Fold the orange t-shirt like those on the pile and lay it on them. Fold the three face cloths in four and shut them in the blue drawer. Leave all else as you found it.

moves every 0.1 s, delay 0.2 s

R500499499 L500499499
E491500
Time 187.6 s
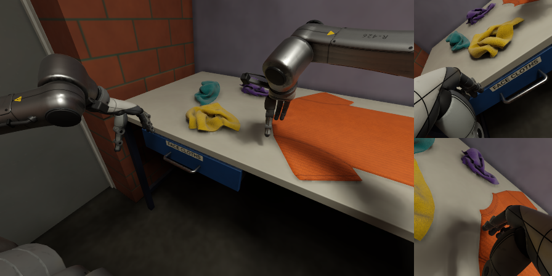C535 R552571370500600500549500587103t509490633i525612635m507613635r489613631e597514282 L444577357500600500451500413104t509510633i525388635m506387635r489387631e359542285 E530535

E467500
E434500
E400501
E375501
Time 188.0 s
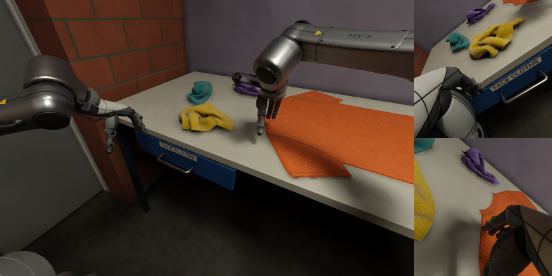C535 R527571377500600500534500594103t509490633i525612635m507613635r489613631e586514297 L423577346500600500466500406104t509510633i525388635m506387635r489387631e351542261 E520535

E364501
E368501
E386501
E417501
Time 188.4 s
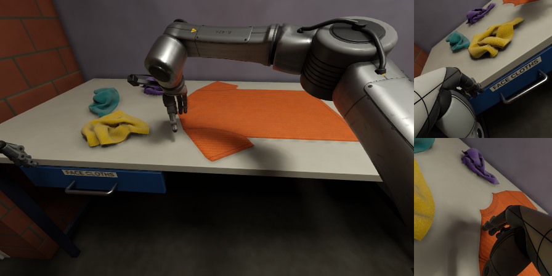C535 R441571368500600500479500598103t509490633i525612635m507613635r489613631e534514332 L370577286500600500521500402104t509510633i525388635m506387635r489387631e354542176 E488535

hold
hold
hold
hold
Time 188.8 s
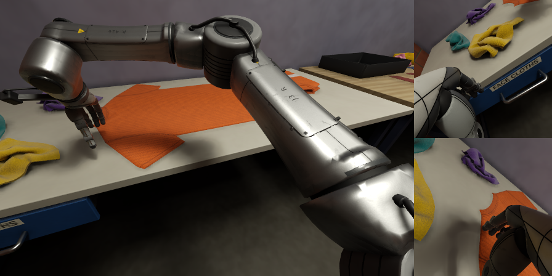C535 R412571352500600500458500591103t509490633i525612635m507613635r489613631e510514337 L360576257500600500541500409104t509510633i525388635m506387635r489387631e368542146 E475535

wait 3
R502498500 L502498500
R502496500e499498500 L502496500e499496501
R502492499e498494500 L501492499e500492501
R501488499e498490500 L501487499e500488500
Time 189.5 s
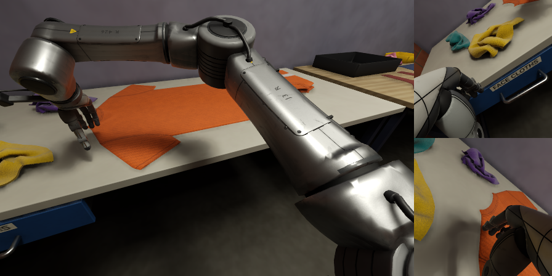C535 R411571352500600500458500591103t509490633i525612635m507613635r489613631e509514337 L360576256500600500542500409104t509510633i525388635m506387635r489387631e368542145 E475535

R501484499e498486500 L501483499e500484501
R501480499e498482500 L501480500e500479501
R501477500e498480500 L502477500e500477501
R502473500e499478499 L502473499e499477502
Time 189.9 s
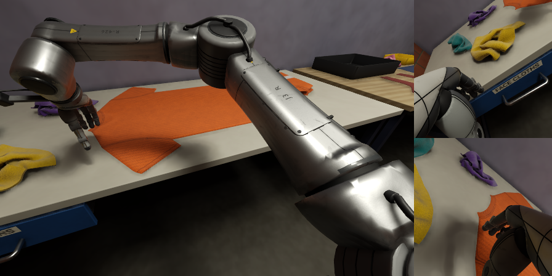C535 R411571351500600500458500591103t509490633i525612635m507613635r489613631e509514337 L360576256500600500542500409104t509510633i525388635m506387635r489387631e368542145 E475535

R502473499e499478499 L501473499e499478502
R501475499e498479499 L501475500e499478502
R501477499e498480499 L501477500e499477501
R501478500e498481500 L501478500e500478501
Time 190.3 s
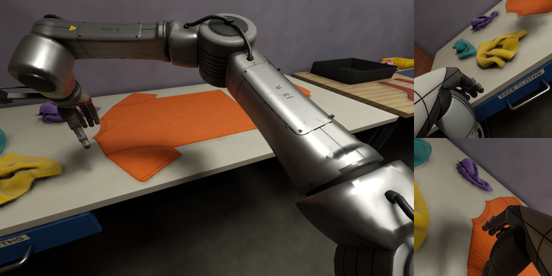C535 R411569351500600500458500591103t509490633i525612635m507613635r489613631e509512337 L360575256500600500542500409104t509510633i525388635m506387635r489387631e368541146 E475535

R502478500e498480500 L501478499e499478501
R502477499e498479500 L501477499e500477501
R501477499e498479499 L502476499e500477501
R501478500e498481499 L502478500e499478501
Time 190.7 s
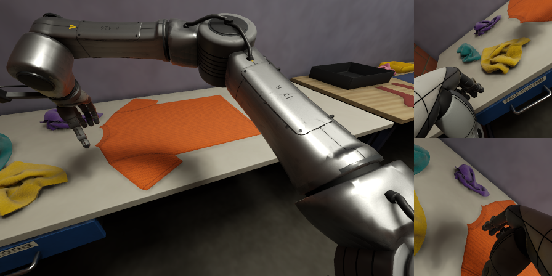C535 R411569351500600500458500591103t509490633i525612635m507613635r489613631e509512337 L360575256500600500542500409104t509510633i525388635m506387635r489387631e368541145 E475535

R501479500e498482500 L501480500e499480501
R502480499e498482500 L501480500e499479501
R502480499e498482500 L501479499e500479501
R502480499e498482500 L502479499e500479501
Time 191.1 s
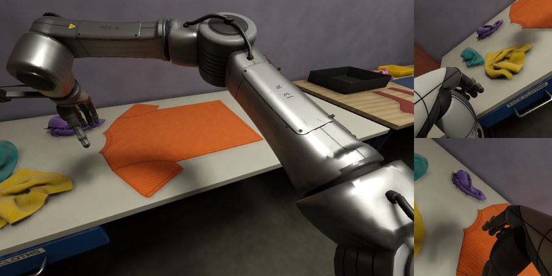C535 R411569351500600500458500591103t509490633i525612635m507613635r489613631e509513337 L360575256500600500542500409104t509510633i525388635m506387635r489387631e368542145 E475535

R501478500e498481500 L502478499e499479501
R501477500e498479499 L501477500e499477501
R501478499e498480499 L501478500e500477501
R502479499e498482500 L502479499e500479501
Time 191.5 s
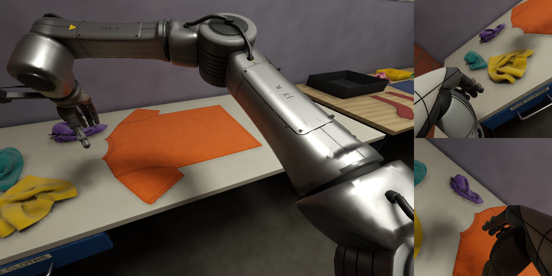C535 R411569351500600500458500591103t509490633i525612635m507613635r489613631e509512337 L360575256500600500542500409104t509510633i525388635m506387635r489387631e368541145 E475535

R502479499e498482500 L502479499e499480501
R502478500e498481500 L501478499e499479501
R501478499e498480500 L501478500e499478501
R501478499e498479500 L502477500e499476501
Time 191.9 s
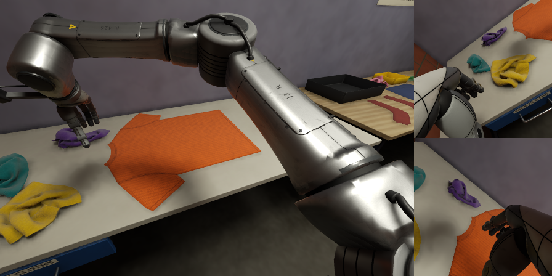C535 R411569351500600500458500591103t509490633i525612635m507613635r489613631e510512337 L360575256500600500542500409104t509510633i525388635m506387635r489387631e368541145 E475535

R502476499e498479499 L502476499e500476501
R502478500e498481499 L502478499e500478501
R502480500e498483500 L501480499e499480501
R501480499e498482500 L501480500e499479501
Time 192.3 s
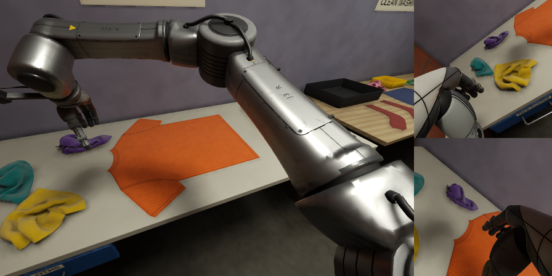C535 R411569351500600500458500591103t509490633i525612635m507613635r489613631e510512337 L360574256500600500542500409104t509510633i525388635m506387635r489387631e369541145 E475535

R501479499e498481500 L501479500e499478501
R502480499e498481500 L502480499e500478501
R502483499e498483500 L502482499e500478500
R502487499e498487500 L502487499e500483500
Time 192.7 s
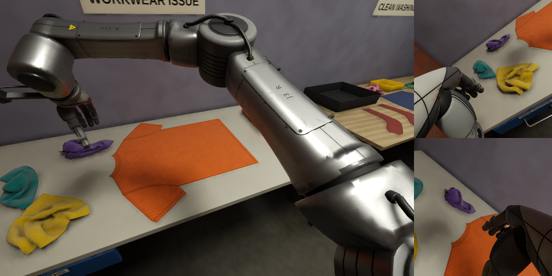C535 R411570351500600500458500591103t509490633i525612635m507613635r489613631e510513337 L360575256500600500542500409104t509510633i525388635m506387635r489387631e369542145 E475535

R502492500e498493500 L502491500e499489501
R501496500
hold
hold
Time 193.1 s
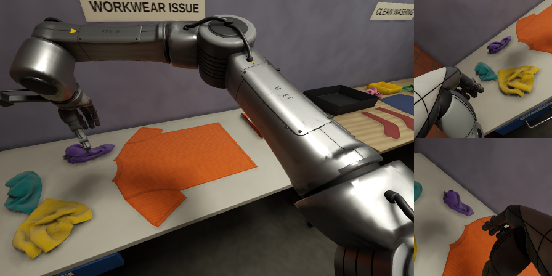C535 R411571351500600500458500591103t509490633i525612635m507613635r489613631e509514337 L360576256500600500542500409104t509510633i525388635m506387635r489387631e369542145 E475535

hold
hold
E500505
E500521
E500538
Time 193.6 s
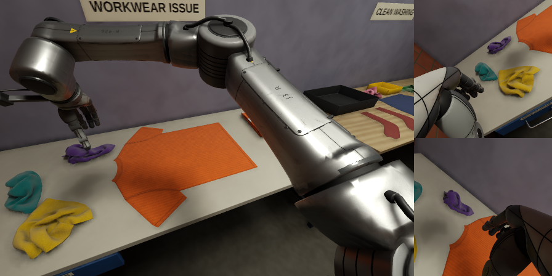C535 R411571351500600500458500591103t509490633i525612635m507613635r489613631e509514337 L360576256500600500542500409104t509510633i525388635m506387635r489387631e369542145 E475535

E500542
hold
hold
hold
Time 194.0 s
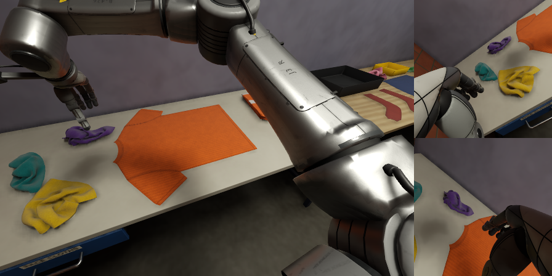C543 R411567353500600500458500591103t509490633i525612635m507613635r489613631e510510338 L360573258500600500542500409104t509510633i525388635m506387635r489387631e369539147 E475543

hold
hold
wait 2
Re498506502
R502499499e498519507
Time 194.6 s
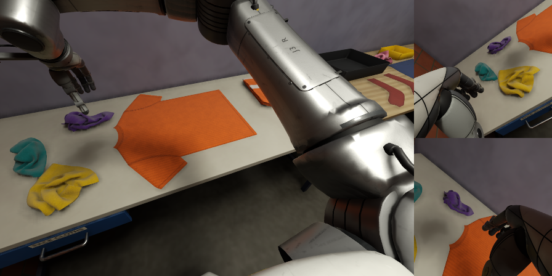C545 R411567353500600500458500591103t509490633i525612635m507613635r489613631e510510339 L360572258500600500542500409104t509510633i525388635m506387635r489387631e368538147 E475545

Re498532511
Re495536510
Re494538508
Re493539506
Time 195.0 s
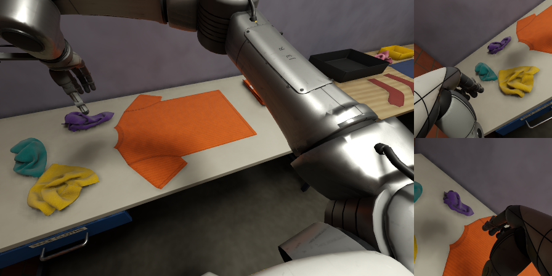C545 R411567353500600500458500591103t509490633i525612635m507613635r489613631e509520343 L360572258500600500542500409104t509510633i525388635m506387635r489387631e368538147 E475545

Re490538503
Re491538501
Re487539498
R508500500
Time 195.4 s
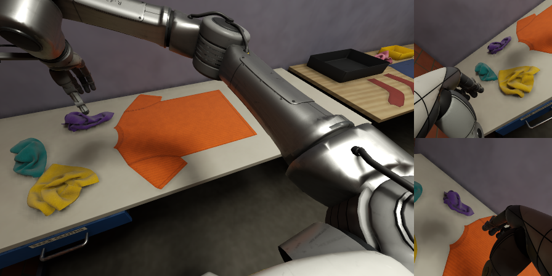C545 R411567353500600500458500591103t509490633i525612635m507613635r489613631e507536345 L360572258500600500542500409104t509510633i525388635m506387635r489387631e369538147 E475545

R518501500
R531499502e528495512
R543499503e536495515
R550499503e541503515
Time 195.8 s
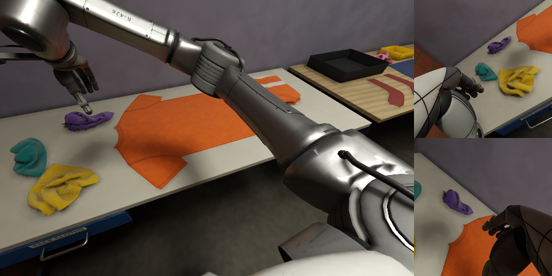C545 R418567354500600500458500591103t509490633i525612635m507613635r489613631e512542347 L360572258500600500542500409104t509510633i525388635m506387635r489387631e369538147 E475545

R551500503e541511513
R550501504e539512511
R549501504e541509508 Le499500501
R549501503e543507506
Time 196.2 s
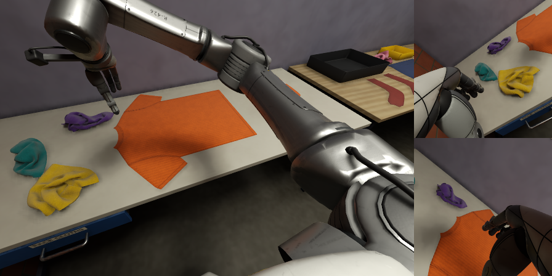C545 R439568355499600501458499591103t509490633i525612635m507613635r489613631e530546353 L360573258500600500542500409104t509510633i525388635m506387635r489387631e368538147 E475545

R550500503e543506505
R551500503
R551500503
R550500503
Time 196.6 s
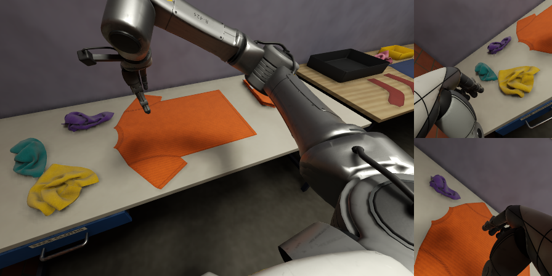C545 R459568357499600501458499591103t509490633i525612635m507613635r489613631e550548355 L360572258500600500542500409104t509510633i525388635m506387635r489387631e368538147 E475545

R550501504
R550501504e549506492 L501499499
R551500503
R551500503
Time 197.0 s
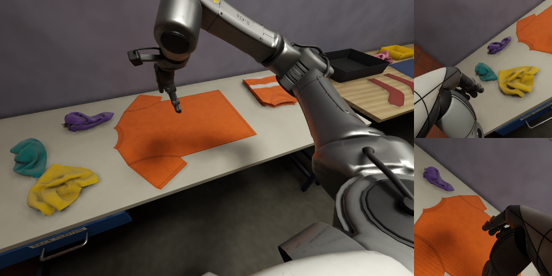C545 R480569359500600501458499591103t509490633i525612635m507613635r489613631e571549353 L359572258500600500542500409104t509510633i525388635m506387635r489387631e368538147 E475545

R550501503
R550501503
R550500504
R550500504
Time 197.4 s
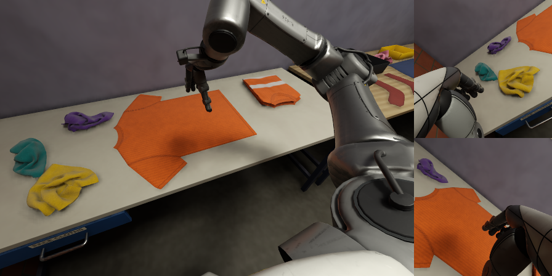C545 R498569360500600501458499591103t509490633i525612635m507613635r489613631e594548344 L359572258500600500542500409104t509510633i525388635m506387635r489387631e368538147 E475545

R549501503e551493464
R549501503e548490460
R549501503e547483454
R545501503e540479454
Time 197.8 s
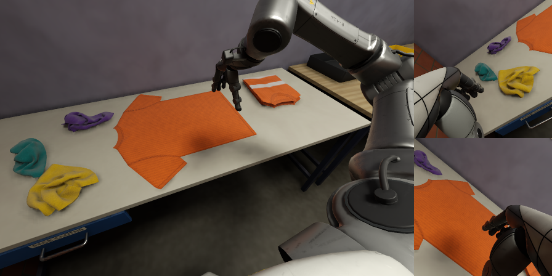C545 R519570362500600500458500591103t509490633i525612635m507613635r489613631e616545328 L359572258500600500542500409104t509510633i525388635m506387635r489387631e368538147 E475545

R536500502e529474459
R531500502e522467460
R527500502e517470464
R525500501e514503479
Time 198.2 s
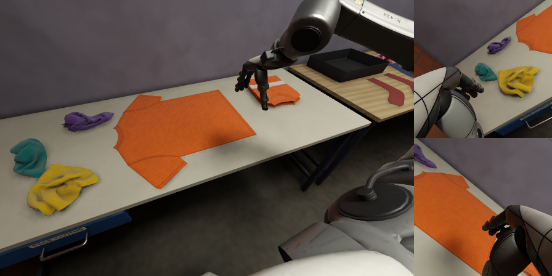C545 R538570363500600500458500591103t509490633i525612635m506613635r489613631e629532309 L359572258500600500542500409104t509510633i525388635m506387635r489387631e367538147 E475545

R525501500e513536492
R527502501e511541494
R529501502e509535492
R536501502500500500500e509539488
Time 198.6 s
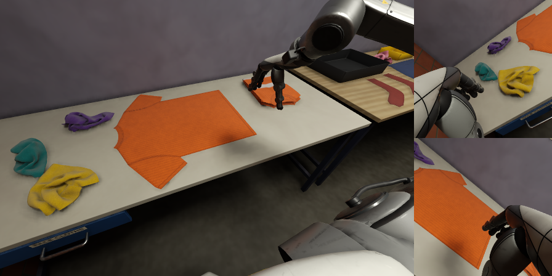C545 R547570364500600500458499591103t509490633i525612635m506613635r489613631e635541303 L359572258500600500542500409104t509510633i525388635m506387635r489387631e368538148 E475545

R544502502
R549502502
R548502502
R539502501
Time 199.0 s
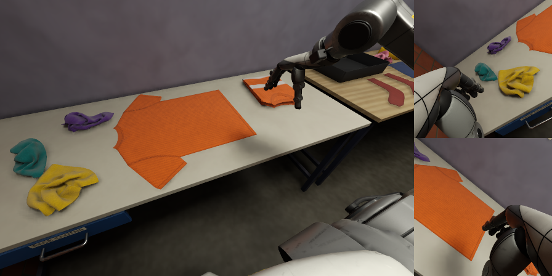C545 R563571366498600501457498590103t509490633i525612635m506613635r489613631e639559295 L359572258500600500542500409104t509510633i525388635m506387635r489387631e368538147 E475545

R527502501
R513501500
hold
hold
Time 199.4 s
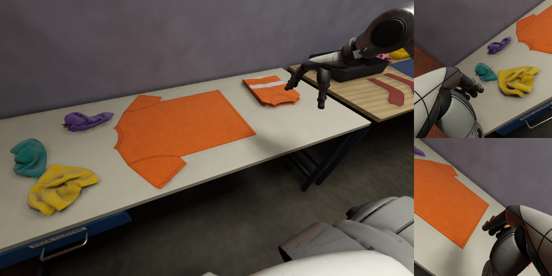C545 R578571367499600501458499591103t509490633i525612635m506613635r489613631e640565291 L359572258500600500542500409104t509510633i525388635m506387635r489387631e367538147 E475545

hold
hold
hold
hold
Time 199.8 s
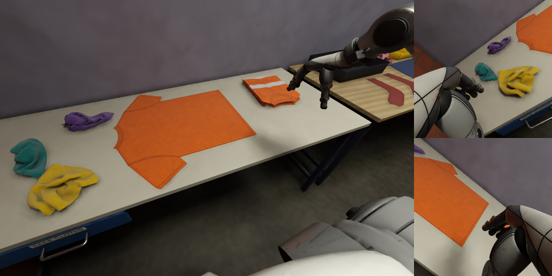C545 R578572366500600500458499591103t509490633i525612635m506613635r489613631e640565291 L359572258500600500542500409104t509510633i525388635m506387635r489387631e367538147 E475545

R500499498
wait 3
B501497499
B504488498
B508476496
B511464494
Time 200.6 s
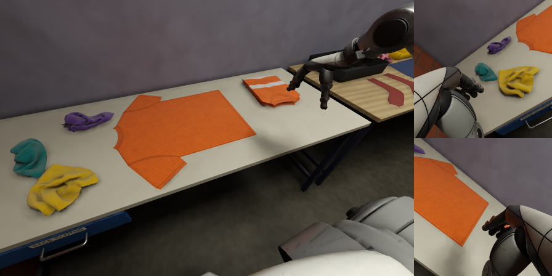C545 R578571366500600500458499591103t509490633i525612635m506613635r489613631e642565292 L359572258500600500542500409104t509510633i525388635m506387635r489387631e369538149 E475545

B514454492
B517447491
B519442490
B519439490
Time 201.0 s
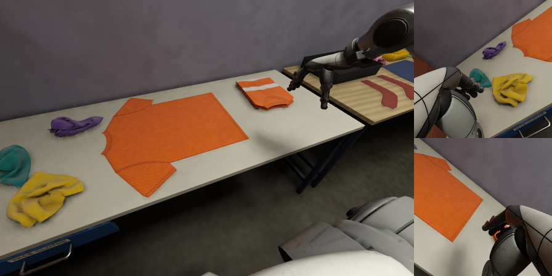C545 R579572367499600500458499591103t509490633i525612635m506613635r489613631e640565291 L359572259500600500542500409104t509510633i525388635m506387635r489387631e367538148 E475545

B519439490
B518442490
B516448491
B514455492
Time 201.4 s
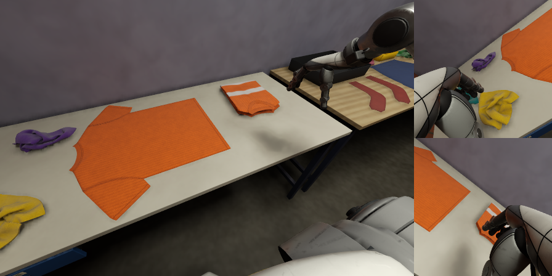C545 R578572366500600500458500591103t509490633i525612635m506613635r489613631e643565292 L359572258500600500542500409104t509510633i525388635m506387635r489387631e369538150 E475545

B512464494
B508476496
B504488498
hold
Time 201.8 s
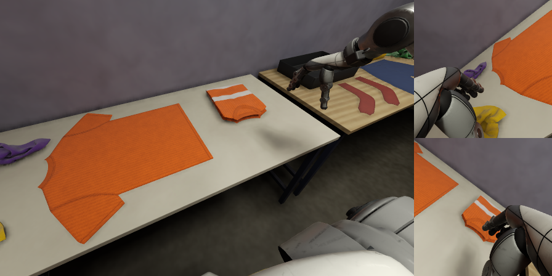C545 R578572366499600500458500591103t509490633i525612635m506613635r489613631e640565290 L359572258500600500542500409104t509510633i525388635m506387635r489387631e367538147 E475545

hold
hold
hold
hold
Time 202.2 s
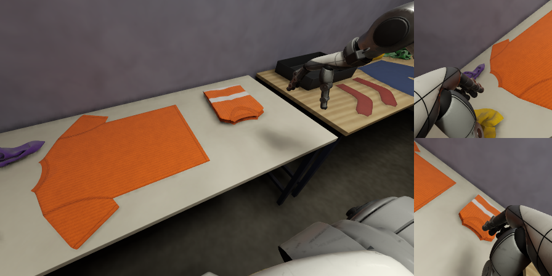C545 R578571366500600501458499591103t509490633i525612635m506613635r489613631e641565291 L359572258500600500542500409104t509510633i525388635m506387635r489387631e368538148 E475545

hold
hold
hold
E498499
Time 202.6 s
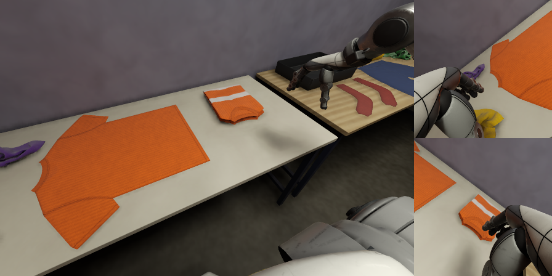C545 R578572366499600500458500591103t509490633i525612635m506613635r489613631e640565291 L359572258500600500542500409104t509510633i525388635m506387635r489387631e367538147 E475545

E488494
E479488
E478487
hold
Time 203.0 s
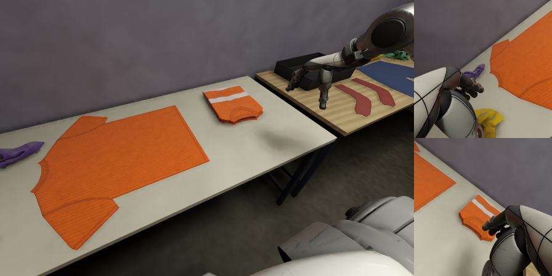C544 R573572369500600500454500589103t509490633i525612635m506613635r489613631e638566296 L358573253500600500545500411104t509510633i525388635m506387635r489387631e370538142 E473544

hold
hold
hold
hold
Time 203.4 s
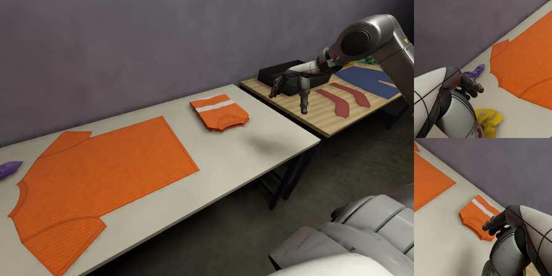C542 R565573372500600500450499586103t509490633i525612635m506613635r489613631e634566302 L357573245500600500550500413104t509510633i525388635m506387635r489387631e375539135 E470542

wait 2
E511507
E536524
E568545
E592562
E599566
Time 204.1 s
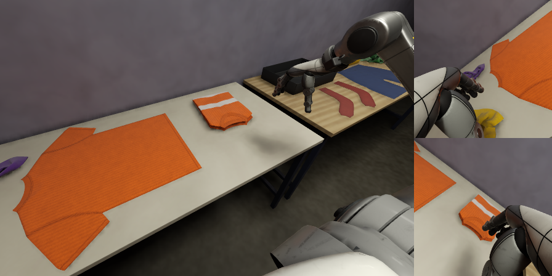C545 R577572367500600500457500590103t509490633i525612635m506613635r489613631e640565292 L359572257500600500543500410104t509510633i525388635m506387635r489387631e368538146 E474545

E584556
E553536
hold
hold
